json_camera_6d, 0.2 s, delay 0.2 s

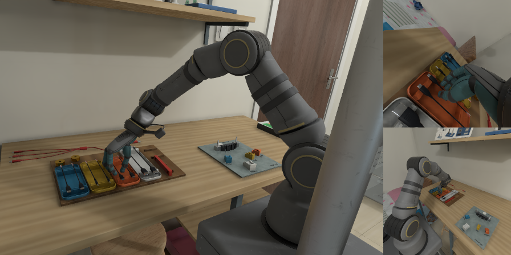R -210 122 732, -9 94 34, -84 11 -53, 10, tips 12 28 105, 20 51 105, 5 51 105. Base. Camera 409, 9 -94 -33
{"arm": {"position": [-0.210, 0.122, 0.732], "rotation": [0.537, 0.329, -0.777, -0.839, 0.112, -0.532], "gripper": 0.010, "thumb": [0.012, 0.028, 0.105], "index": [0.020, 0.051, 0.105], "middle": [0.005, 0.051, 0.105]}, "base": [0.000, 0.000, 0.000]}

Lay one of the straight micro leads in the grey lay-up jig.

{"arm": {"position": [-0.210, 0.122, 0.733], "rotation": [0.536, 0.329, -0.777, -0.839, 0.112, -0.532], "gripper": 0.000, "thumb": [0.012, 0.035, 0.105], "index": [0.020, 0.046, 0.105], "middle": [0.005, 0.046, 0.105]}, "base": [0.000, 0.000, 0.000]}
